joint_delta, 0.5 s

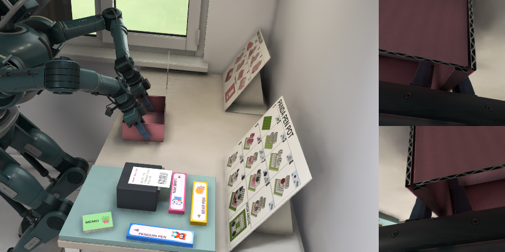R joints 114 31 -126 112 -114 57 -89, 513 -127 812, 51 -1 -86, 1 100 -1, 28. L joints 103 30 -114 110 -117 67 -91, 512 99 808, 51 0 -86, 0 100 1, 28. Torso joints 255. Base. Camera 586 -1276 1534, 6 86 -51, 100 -3 8

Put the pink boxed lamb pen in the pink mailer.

R576519586365902663236530 L581520600399862649273500 T501 B500500500
